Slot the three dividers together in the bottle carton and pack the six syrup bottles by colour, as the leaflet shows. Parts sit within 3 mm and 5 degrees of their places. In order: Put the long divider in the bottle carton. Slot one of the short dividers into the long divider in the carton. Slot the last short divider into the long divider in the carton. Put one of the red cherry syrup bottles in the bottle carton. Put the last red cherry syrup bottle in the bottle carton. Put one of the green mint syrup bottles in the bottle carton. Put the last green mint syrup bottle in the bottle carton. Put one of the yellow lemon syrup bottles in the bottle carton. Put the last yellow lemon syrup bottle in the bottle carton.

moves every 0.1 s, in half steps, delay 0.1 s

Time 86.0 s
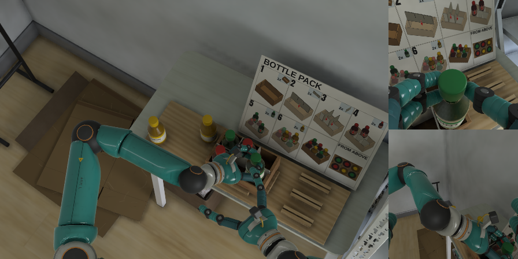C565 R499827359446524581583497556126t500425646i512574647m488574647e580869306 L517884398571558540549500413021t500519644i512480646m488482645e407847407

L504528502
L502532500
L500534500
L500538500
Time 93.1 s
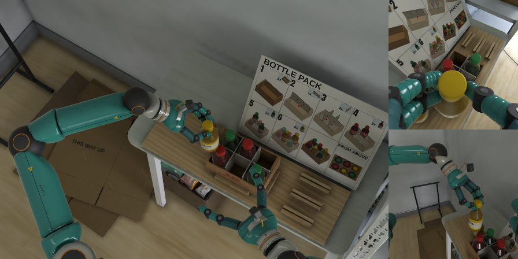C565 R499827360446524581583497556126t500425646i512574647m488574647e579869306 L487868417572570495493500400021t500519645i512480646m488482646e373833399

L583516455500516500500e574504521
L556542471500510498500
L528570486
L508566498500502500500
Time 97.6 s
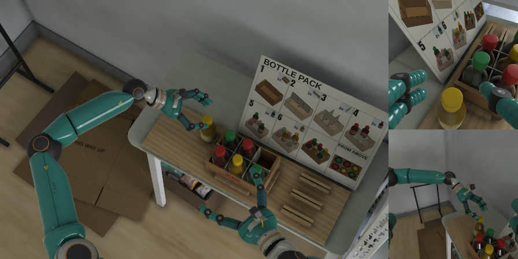C565 R499827359446524581583497556126t500425646i512574647m488574647e579869306 L483897443582557492490500400060t500539645i512462647m488462646e375856403

hold
L500504500t500496500i500504500m500504500
L500522500t500488500i500512500m500512500
L502538498t500488500i500512500m500512500
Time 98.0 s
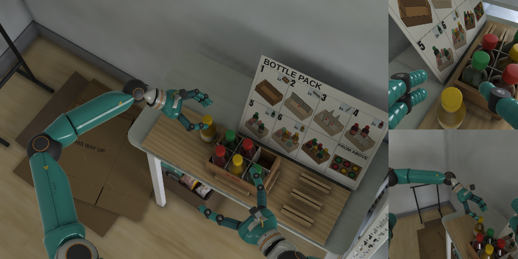C565 R499827359446524581583497556126t500425646i512574647m488574647e579869306 L483898443582557492490500400057t500537645i512464647m488464646e375856403

L502548498t500488500i500512500m500512500
L500548500t500488500i500512500m500512500
L500534502t500493498i500506499m500505499
L500516500t500498500i500503500m500502500
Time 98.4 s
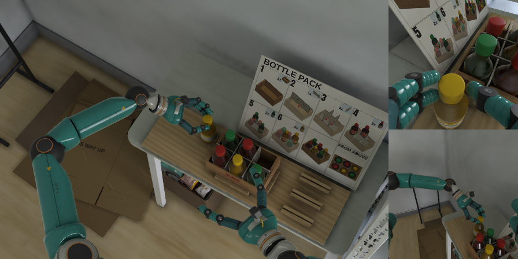C565 R499827359446524581583497556126t500425646i512574647m488574647e579869306 L483908442582557492490500400027t500522646i512478647m488478647e375861403

L500506500t500495499i500505499m500504499
L500504500t500484495i500513496m500512497
Lt500475489i500520492m500519493
Lt500477490m500517494
L500498500t500479491i500519493m500516494
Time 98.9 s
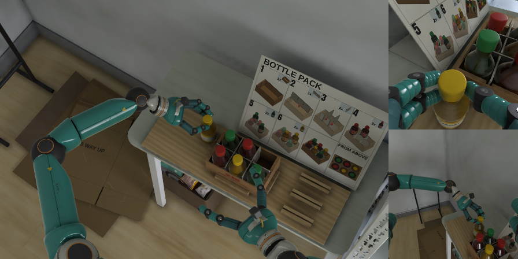C565 R499827359446524581583497556126t500425646i512574647m488574647e579869306 L483909442582557492490500400021t500519645i512480646m488481646e375862403

L500482500
L500458500
L500426500
L500404498
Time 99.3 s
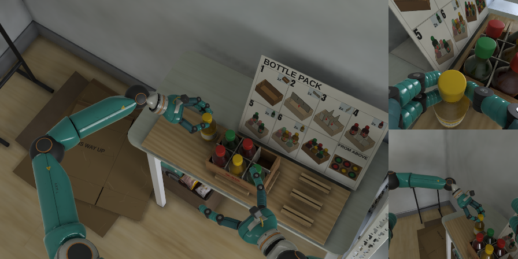C565 R499827360446524581583497556126t500425646i512574647m488574647e579869306 L483904442581557492490500400021t500519645i512480646m488481646e375860403

L500394498e500448500
L504394494500502500500e506448500
L516398488500506500500e514456500
L532406476500510498500e526466504
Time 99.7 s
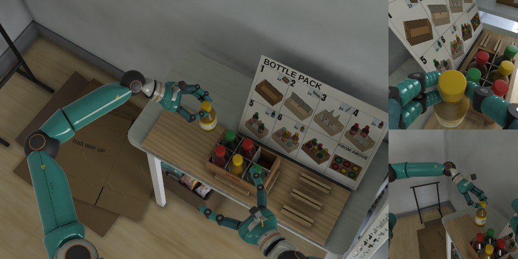C565 R499827360446524581583497556126t500425646i512574647m488574647e579869306 L484882442581558491489500401021t500519645i512480646m488481646e375850403

L556434463498516500500e550478513
L573456453500522500500e564486515
L583480445500524500500
L587490443500524498500
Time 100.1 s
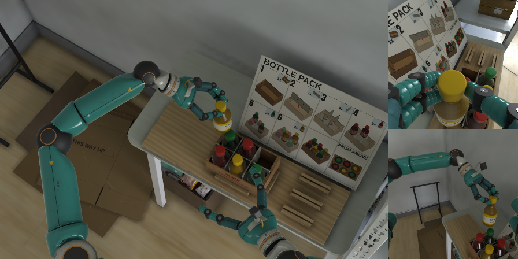C565 R499827360446524581583497556126t500425646i512574647m488574647e579869306 L497869433579558480476500403021t500519645i512480646m488481646e384845405

L587500443500526500500
L587498445502526500500
L587506443500524500500
L581516447500522500500e582506493
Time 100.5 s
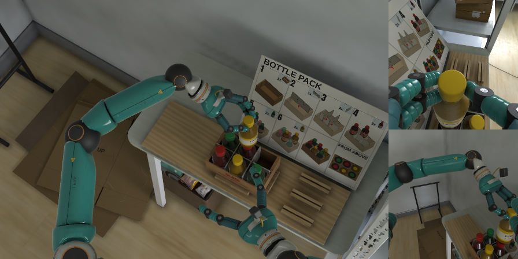C565 R499827360446524581583497556126t500425646i512574647m488574647e579869306 L515869420574558466458500409021t500519645i512480646m488481646e403846407

L554544465500516500500
L526568484
L506566496500502498500
L500546500
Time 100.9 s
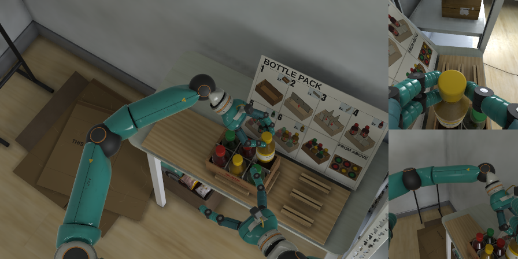C565 R499827359446524581583497556126t500425646i512574647m488574647e580869306 L525880413570557458449500414021t500519645i512480646m488481646e416851406

L500522500
hold
hold
hold
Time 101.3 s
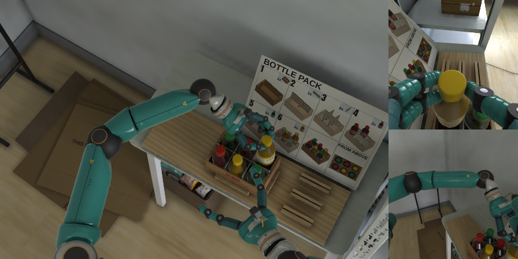C565 R499827359446524581583497556126t500425646i512574647m488574647e579869306 L525884413571557458449500414021t500519645i512480646m488481646e415855406

L500510502502500502500
L500520502502500504500
L500528500
L500530500
L498534500
